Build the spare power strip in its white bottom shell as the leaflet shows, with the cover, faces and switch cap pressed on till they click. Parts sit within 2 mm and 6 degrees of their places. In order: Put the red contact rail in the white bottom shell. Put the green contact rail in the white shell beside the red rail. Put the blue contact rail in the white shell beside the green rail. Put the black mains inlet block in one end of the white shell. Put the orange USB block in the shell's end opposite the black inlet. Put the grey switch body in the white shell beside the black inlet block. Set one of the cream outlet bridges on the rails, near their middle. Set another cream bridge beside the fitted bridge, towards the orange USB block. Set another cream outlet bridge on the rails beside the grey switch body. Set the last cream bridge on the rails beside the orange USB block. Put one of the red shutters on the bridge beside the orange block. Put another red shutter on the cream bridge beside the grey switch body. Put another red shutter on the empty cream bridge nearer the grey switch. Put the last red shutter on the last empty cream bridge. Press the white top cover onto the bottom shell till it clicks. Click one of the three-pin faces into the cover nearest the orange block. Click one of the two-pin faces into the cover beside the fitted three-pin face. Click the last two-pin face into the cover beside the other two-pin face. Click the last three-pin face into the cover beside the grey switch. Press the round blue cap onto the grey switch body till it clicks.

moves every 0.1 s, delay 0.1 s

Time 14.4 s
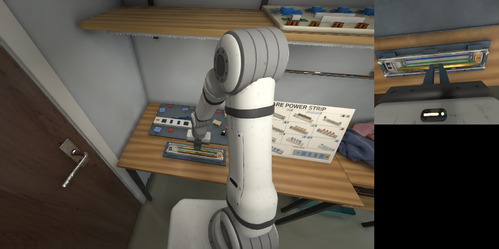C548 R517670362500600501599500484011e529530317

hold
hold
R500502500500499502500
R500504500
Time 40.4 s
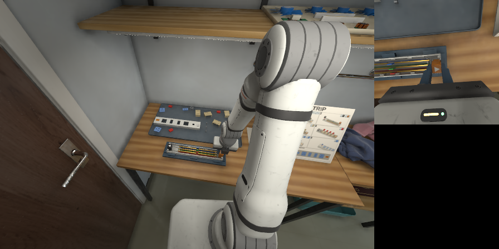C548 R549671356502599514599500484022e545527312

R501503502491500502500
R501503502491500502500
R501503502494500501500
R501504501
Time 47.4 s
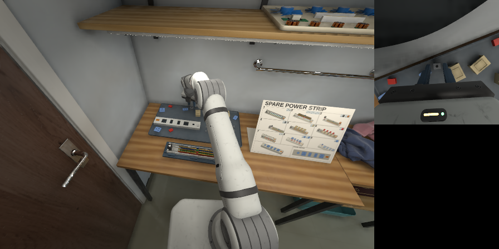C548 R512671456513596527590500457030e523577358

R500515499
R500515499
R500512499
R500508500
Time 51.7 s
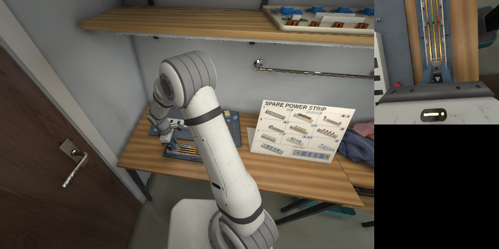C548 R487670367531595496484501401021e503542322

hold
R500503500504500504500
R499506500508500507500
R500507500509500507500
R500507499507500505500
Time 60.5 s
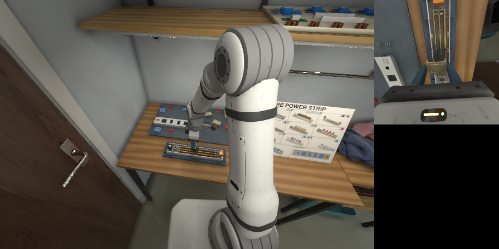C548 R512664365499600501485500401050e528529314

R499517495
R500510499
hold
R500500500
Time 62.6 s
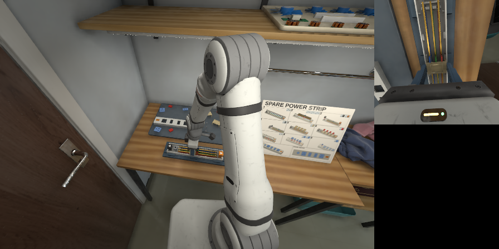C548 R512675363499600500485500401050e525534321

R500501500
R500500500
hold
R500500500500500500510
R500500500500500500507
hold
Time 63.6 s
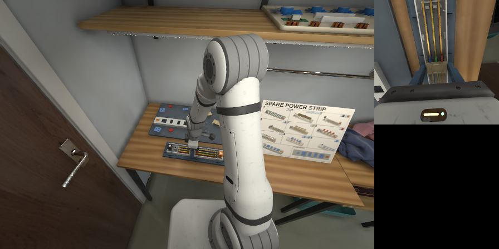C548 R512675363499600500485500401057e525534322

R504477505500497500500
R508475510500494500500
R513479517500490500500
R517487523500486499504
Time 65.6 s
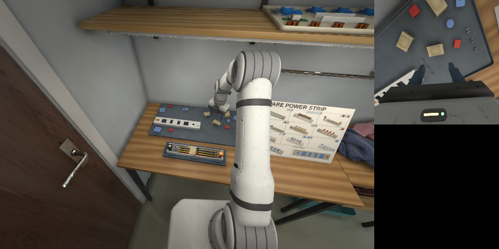C548 R551664416500600500582500443061e547550343

R507519510500493500500
R503516505
R501509501
R500503500
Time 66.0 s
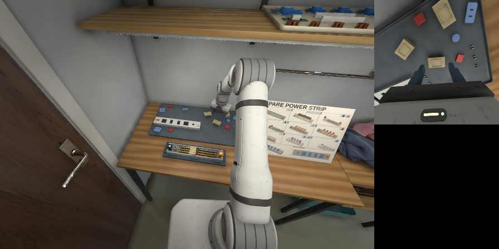C548 R553671420500600500587500450061e548555347

hold
hold
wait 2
R500504500
R500510500
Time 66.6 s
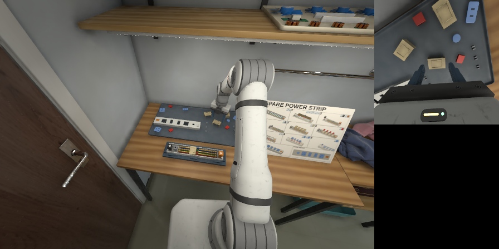C548 R553672420500600500587500450061e548555347

R500514500
R500514499
R500510499
R500507500
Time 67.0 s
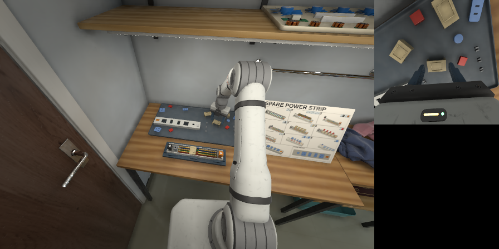C548 R553677420500600500587500450061e548558349

hold
hold
R500499500500500500460
R500500500500500500460
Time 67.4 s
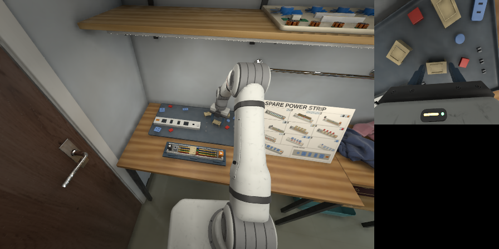C548 R553679420500600500587500450061e548559349

R500500500500500500460
R500500499500500500460
R500500499500500500490
R500500500500500500490
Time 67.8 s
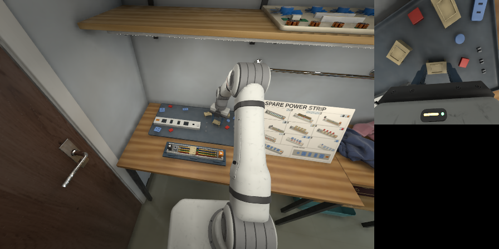C548 R553678420500600500587500450050e548559349

R500500500500500500490
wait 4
R500492500
R500484500
R500472499
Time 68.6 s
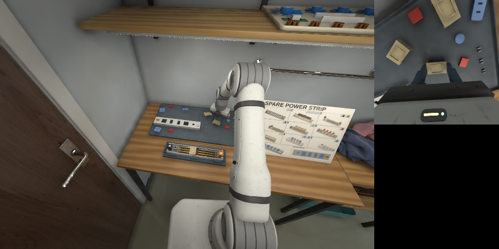C548 R553678419500600500587500450050e548558349

R499465498500501499500
R496465492500505499500
R493472485500509500500
R489482478500513500500
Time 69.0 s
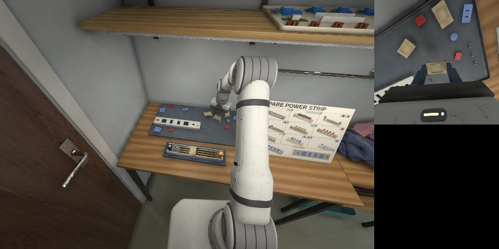C548 R553665418501600500585499448050e547551343

R487489473499516500500
R485495469499518500500
R484498468500518500500
R484500468500519500500
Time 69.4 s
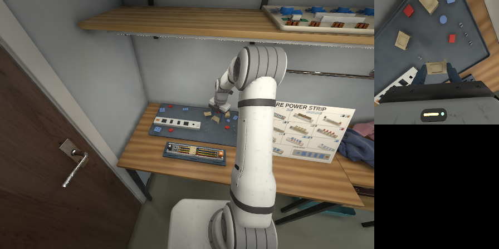C548 R548660408501600500572499430050e545542335

R484500468500519500500
R484500467500519501500
R484500467500519501500
R484500467499519500500
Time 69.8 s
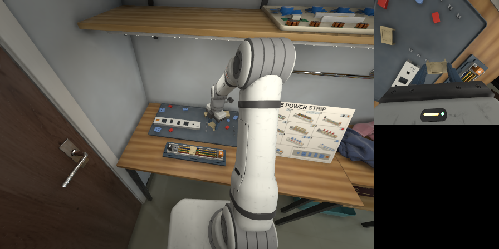C548 R541660394501600501551500414050e541536327

R484499468499519500500
R484499468500519500500
R484500467500519500500
R484500467500519500500
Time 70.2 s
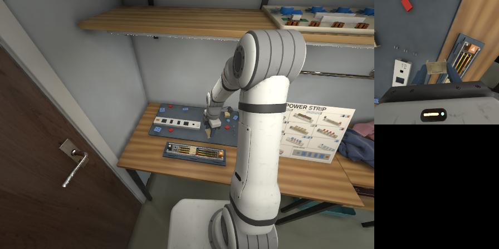C548 R534660381501600500525500403050e538531320

R484500468500519500500
R485501470500518500500
R486505472499516501500
R489513478499512501500
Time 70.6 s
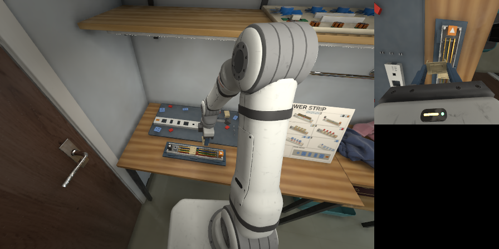C548 R527660367501600501495501400050e535526311

R493520485500509500500
R496521492500505500500
R498516497
R500509499
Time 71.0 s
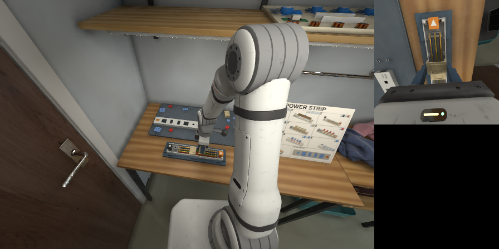C548 R524667361501600500484500401050e533528314

hold
R500500500
hold
hold
R501502501503500499500
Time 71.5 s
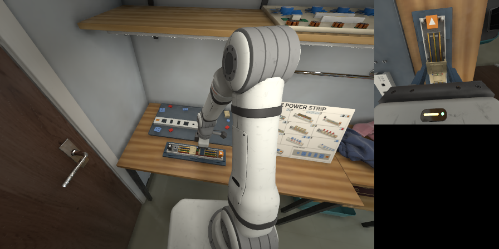C548 R524669361500600500484500401050e533529316

R501504501505500499500
R500505500505500499500
R500505499504500500500
R500503498
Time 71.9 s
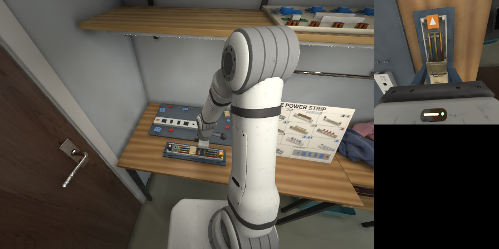C548 R524671361502600506484506401050e532529316

R500502497500500500500
R500502498497500500500
R500502500495500500500
R500503501495500501500
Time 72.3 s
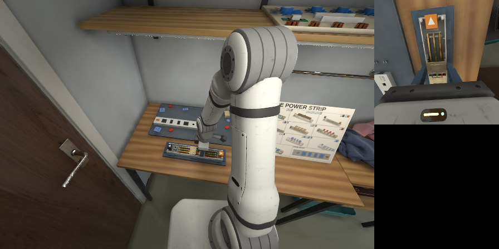C548 R524672361501600506484506401050e532530317

R500504501497500501500
R500505501
R500505501499500500500
R500505500
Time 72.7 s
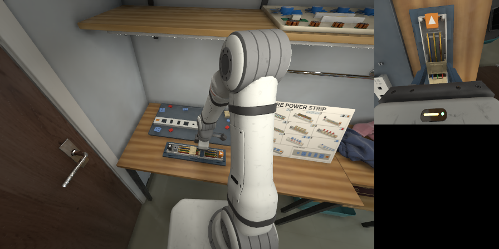C548 R524673361500600500484500401050e532531320

R500504500
hold
R500501500
hold
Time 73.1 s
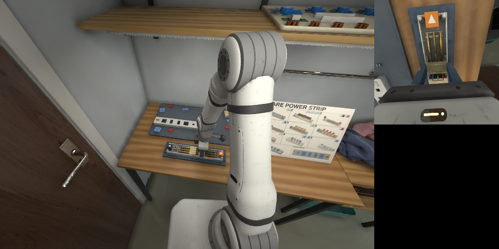C548 R524675361500600500484500401050e532532321

hold
R500501500500500500510
R500501500500500500507
hold
R500500500
R500495500
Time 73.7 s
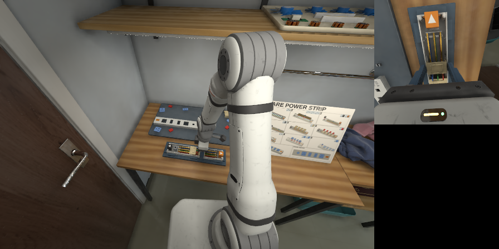C548 R524675361500600500484500401057e532533321

R500488500
R501480502500498500500
R501474506500496500500
R502476512500492500504
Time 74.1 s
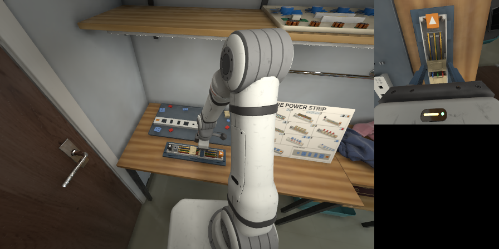C548 R524671361500600500485500401057e533530318

R504484518500487500500
R505492524500483500500
R505498527500482500500
R506500528500481500500
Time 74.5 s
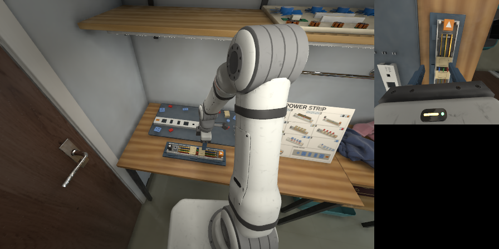C548 R526664368500600500502500400061e534529315

R506500528500480500500
R506500528500480500500
R506500528500480500500
R506500528500480500500
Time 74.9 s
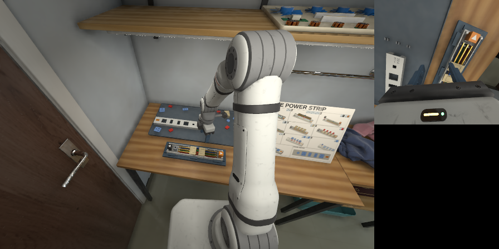C548 R528663380500600500530500405061e535532322

R505500528500481500500
R505500528501481500500
R506500528501480500500
R506500528500480500500
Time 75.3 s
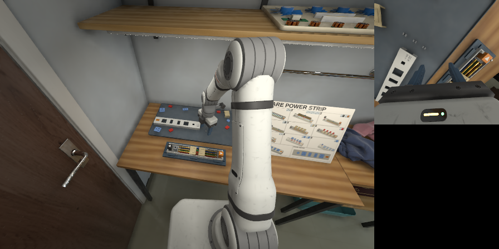C548 R530663391500600500555500417061e536537328

R506499528500480500500
R505500528500481500500
R506500528501481500500
R506500528501480500500
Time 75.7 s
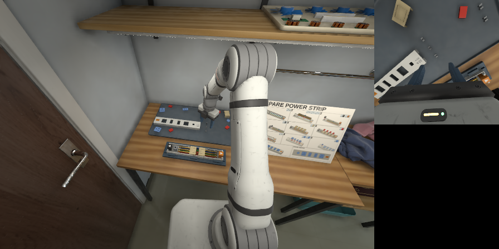C548 R533663404500600500579500438061e538543336

R506500528500480500500
R505500528500481500500
R505500528500481500500
R506499528501480500500
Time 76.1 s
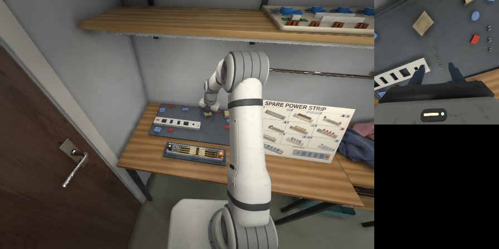C548 R535664415500600500591500460061e539548341

R506500528501480500500
R506500528500480500500
R505500528500481500500
R505500527501481500500
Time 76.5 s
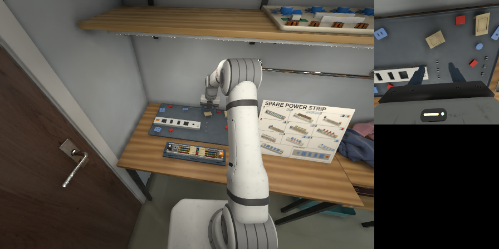C548 R537663426500600500599500487061e540556347

R505501526501481500500
R505506523500484499500
R504514519500487499500
R502518512500492500500
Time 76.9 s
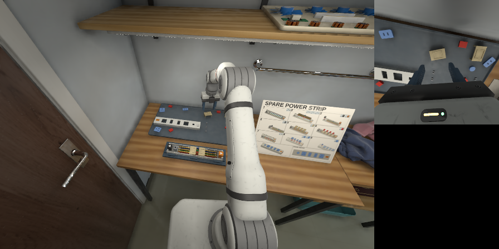C548 R540665438501600500599499516061e541567355

R501518506501496500500
R501513502
hold
R500501500500500500500
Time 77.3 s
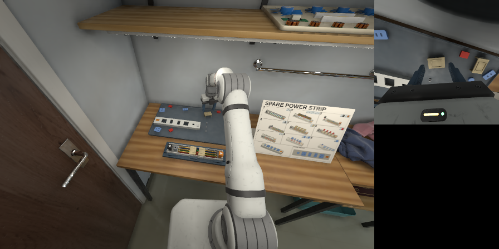C548 R540672440501600500598499521061e541571357

hold
hold
R500504499500500501500
R500509499
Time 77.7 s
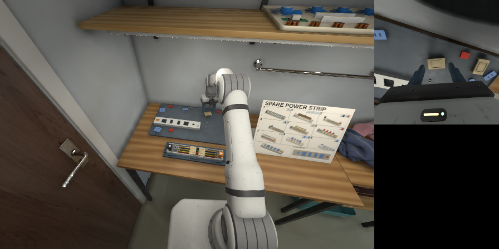C548 R540672441501600500598499521061e541571357

R500513499
R500514500
R500511500
R500507500
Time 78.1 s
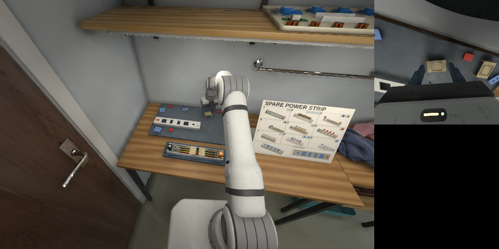C548 R540677440500600500598500522061e541573358

hold
hold
R500500500500500500460
R500500500500500500460
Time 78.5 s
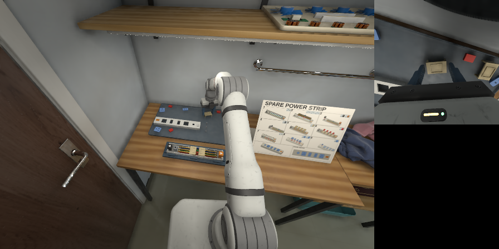C548 R540678440500600500598500522061e541574359

R500500500500500500460
R500500500500500500460
R500500500500500500490
R500500500500500500490
R500500499500500500490
hold
